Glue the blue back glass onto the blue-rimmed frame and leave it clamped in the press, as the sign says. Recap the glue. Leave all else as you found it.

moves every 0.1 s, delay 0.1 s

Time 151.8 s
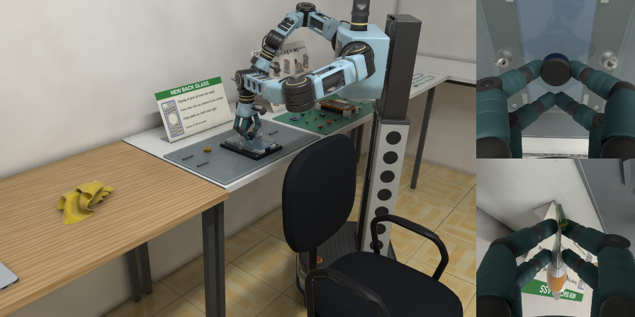C525 R513631719454588490528503404000t519496629i519509629m481513629r481489630e578565788 L507657642501600501432502427020t518518630i519482630m481494626r481506626e546597575

Lt500504500i500496500m500495500r500505500
Lt500508501i500493500m500486503r500514503
Lt500510501i500493500m500485504r500515504
Li500495501m500486504r500514504
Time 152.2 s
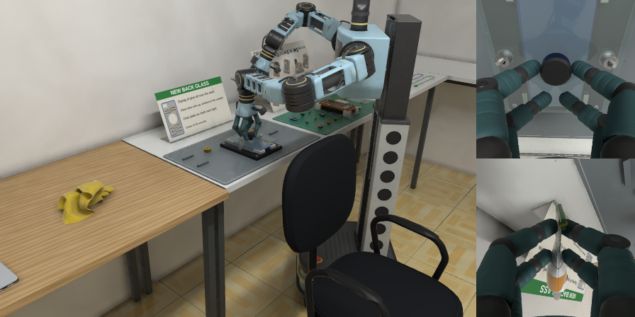C525 R513631719454588490528503404000t519496629i519509629m481513629r481489630e578565788 L507657642501600501432502427032t518524630i519476630m481485628r481515628e545597575

Lt500506501
L501496499m500495501r500505501
L500491499t500500501m500496501r500504501
L492483497500501500500t500498501
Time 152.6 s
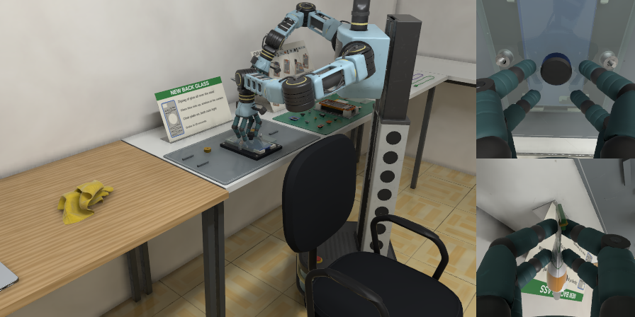C525 R513631719454588490528503404000t519496629i519509629m481513629r481489630e578565788 L507656642501600501432502427043t518531631i519473631m481475631r481525631e545597575

L482477496500502500500t500497500i500499500
L466478492500503501500r500502500
L450484489500505501500t500500499i500498500m500498500r500502500
L437491486499506501500
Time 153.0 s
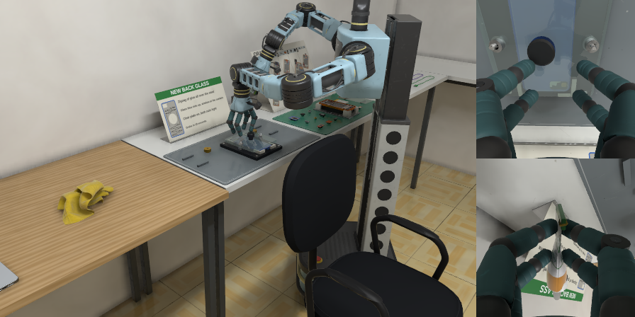C525 R513631719454588490528503404000t519496629i519509629m481513629r481489630e578565788 L499650640501600501430502429041t518528631i519472631m481472631r481528631e543594577

L430496484499507501500t500502500m500498500r500502500
L430498485499507501500t500501500i500499500
L434500486499506502500
L447502488499505502500
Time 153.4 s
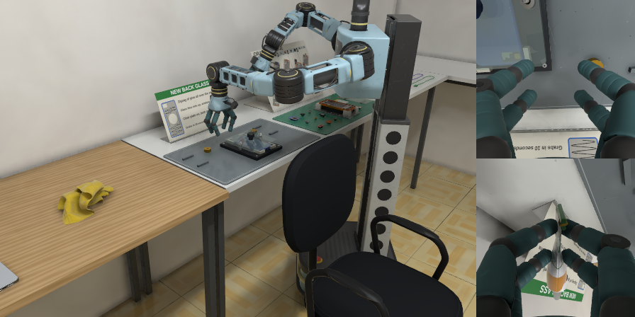C525 R513631719454588490528504404000t519496629i519509629m481513629r481489630e578565788 L480649636502600501426502433043t518530631i519471631m481471631r481530631e539593585

L462504491
L478504494
hold
hold
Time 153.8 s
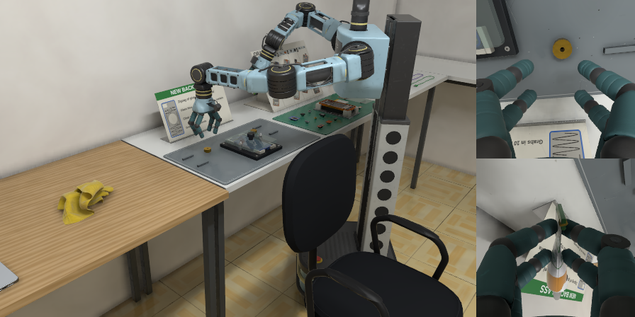C525 R513631719454588490528503404000t519496629i519509629m481513629r481489630e578565788 L468650633501600500423501436043t518530631i519470631m481471631r481530631e534592596

hold
hold
hold
L501505499t500499500i500501500r500499500
L500511498m500501500
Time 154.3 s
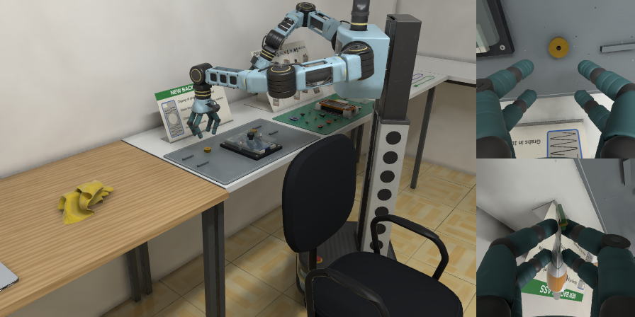C525 R513631719454588490528503404000t519496629i519509629m481513629r481489630e578565788 L467651633500600500423500436043t518530631i519470631m481471631r481530631e534592596

L500520497t500495499i500508498m500508498r500492498
L500527496t500496500i500504500m500504500r500496500
L500530497t500494499i500510498m500509498r500491498
L500528498t500499501i500500501m500500501r500500501
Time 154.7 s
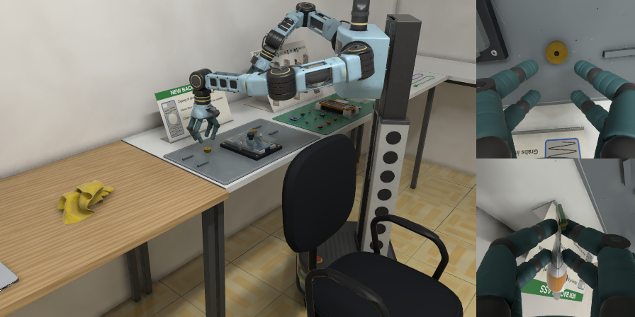C525 R513631719454588490528503404000t519496629i519509629m481513629r481489630e578565788 L467658632500600500423500436033t518525630i519476631m481476630r481524630e535595597

L501524499t500498500i500504500m500504500r500496500
L501519499t500501501i500497501m500497501r500503501
L501512499500500501500
hold
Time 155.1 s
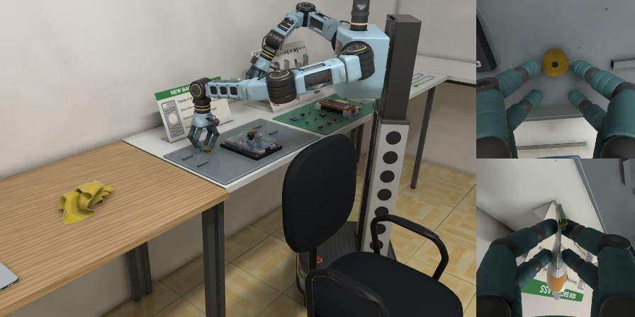C525 R513631719454588490528503404000t519496629i519509629m481513629r481489630e578565788 L466665632500600500423500436032t518525631i519477631m481476631r481524631e535598599

L501502500r500501500
Lt500494500i500505500m500505500r500495500
Lm500505500r500495500
Lt500494500i500505500m500505500r500495500
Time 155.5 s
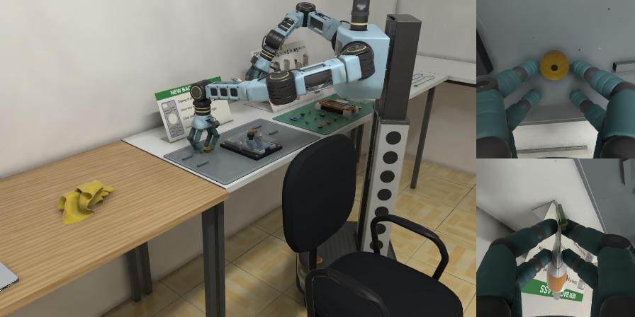C525 R513631719454588490528503404000t519496629i519509629m481513629r481489630e578565788 L466665632500600500423500436026t518521631i519478631m481478631r481522631e535598599

Lt500496500i500500499m500505500r500495500
Lt500495498i500508497m500506498r500494498
Rt500510495 Lt500488495i500520492m500517493r500483493
Lt500483492i500529487m500524488r500476488
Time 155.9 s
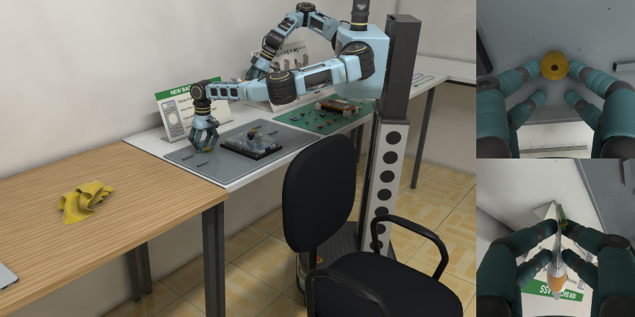C525 R513631719454588490528503404000t519496629i519509629m481513629r481489630e578565788 L466666632500600500423500436022t518518631i519480631m481486629r481514629e535598599

Lt500485494i500526489m500517492r500483492
Li500525490m500509496r500491496
Lt500487496i500523492m500506498r500494498
Lt500490497i500518494m500502500r500498500
Lt500494499i500512497m500496502r500504502
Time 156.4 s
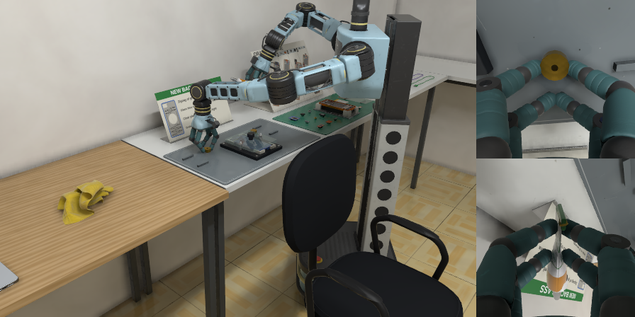C525 R513631719454588490528503404000t519496629i519509629m481513629r481489630e578565788 L466666632500600500423500436021t518517631i519481631m481494627r481506627e535598599

Lt500495499i500509498m500494503r500506503
L502498500t500496499i500507498m500494502r500507502
L502493500m500495502r500505502
L502485499500501500500i500507498m500496501r500504501
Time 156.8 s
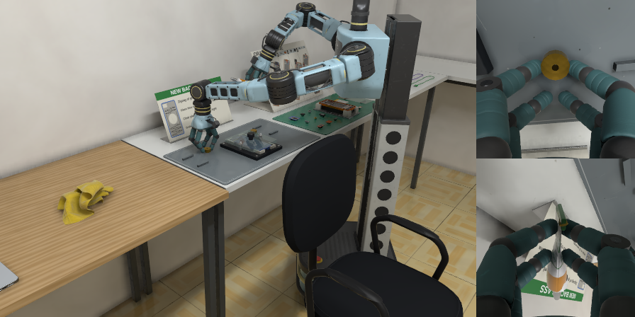C525 R513631719454588490528503404000t519496629i519509629m481513629r481489630e578565788 L466665632500600500423500436022t518518631i519480631m481488629r481513629e535598599

L502472499500505500500t500496499
L502462499500512500500
L505458499500527500500t500495499i500508498m500501500r500499500
L508461499500541500500t500494498i500510497m500503499r500497499
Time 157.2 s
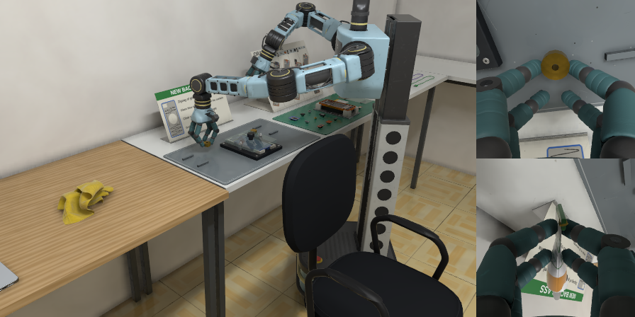C525 R513631719454588490528503404000t519496629i519509629m481513629r481489630e578565788 L467658632499600500419499441023t518518631i519480631m481486630r481515630e535596597

L516470497500553500500t500493498i500511497m500504499r500496499
L523480497500559500500t500492497i500512496m500504498r500496498
L531489495500562499500i500513496r500496499
L536494494500563499500m500502499
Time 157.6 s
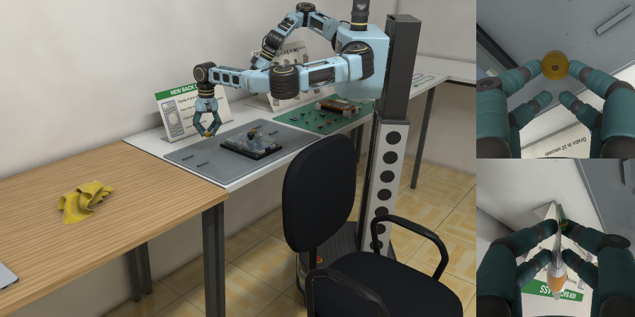C525 R513631719454588490528503404000t519496629i519509629m481513629r481489630e578565788 L471649631499600500400499490022t518518631i519480631m481489628r481511628e536592591

L539497494500563499500i500512496r500499500
L540499494500563499500t500493498
L541500494500563499500
L541500494500563499500
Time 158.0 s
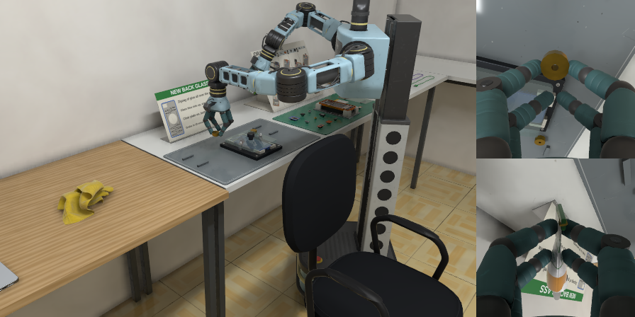C525 R513631719454588490528503404000t519496629i519509629m481513629r481489630e578565788 L482648630499600500416499554022t518518631i519480631m481491628r481509628e541591581

L541500494500563500500t500494498i500511496m500499500r500501500
L541500494500563500500r500502500
L541500494500563500500m500499501e518494477
L540500494500562499500t500493498i500512496r500501500
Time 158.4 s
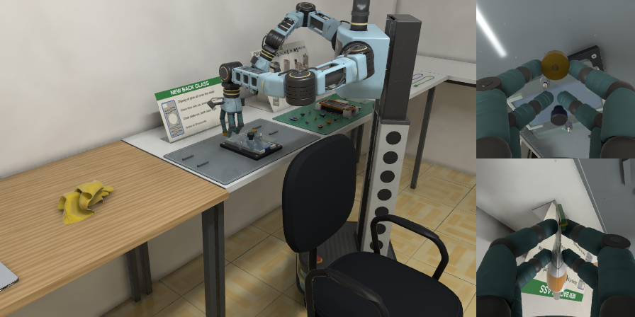C525 R513631719454588490528503404000t519496629i519509629m481513629r481489630e578565788 L496648627499600500475499597022t518518631i519480631m481490628r481510628e548591570

L535500495500555499500t500492497i500513495m500502499r500498499
L529500496500545499500t500491497i500514495m500503499r500497499
L519500498500529499500
hold
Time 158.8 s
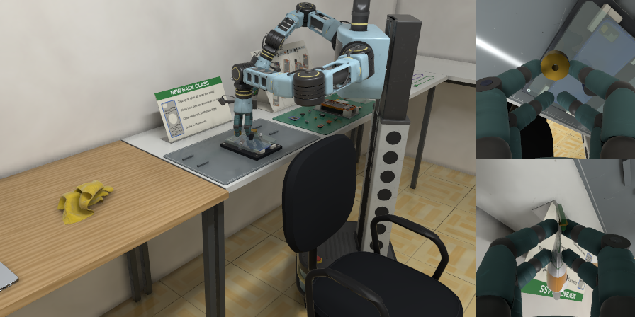C525 R513631719454588490528503404000t519496629i519509629m481513629r481489630e578565788 L505648626499600501526500597021t518518631i519481631m481492627r481508627e552589565

hold
hold
L501499500500501500500t500492498i500513496m500499501r500501501
hold
hold
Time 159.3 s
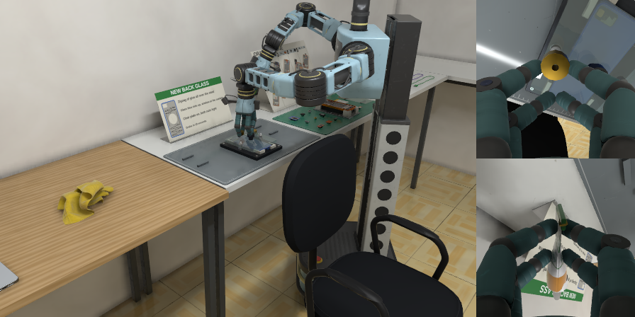C525 R513631719454588490528503404000t519496629i519509629m481513629r481489630e578565788 L506648626500600500531499595022t518518631i519481631m481492628r481509628e553589565

L502504500t500493498i500511497m500498501r500501501
L502509500t500494498i500510497m500497500r500502500
L503514500t500495499i500509498m500497501r500503501
L502516501i500508498m500497501r500503501
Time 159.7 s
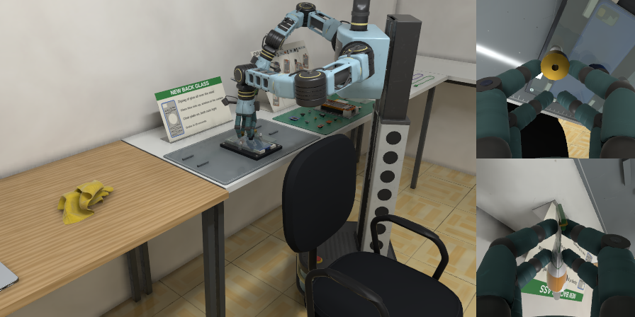C525 R513631719454588490528503404000t519496629i519509629m481513629r481489630e578565788 L506650626500600500531500595022t518518631i519480631m481490629r481510628e553589565

L502515501i500509497
L502513500t500495498
L502511500i500508497m500499500r500502500
L501509500t500496498i500507498m500498500
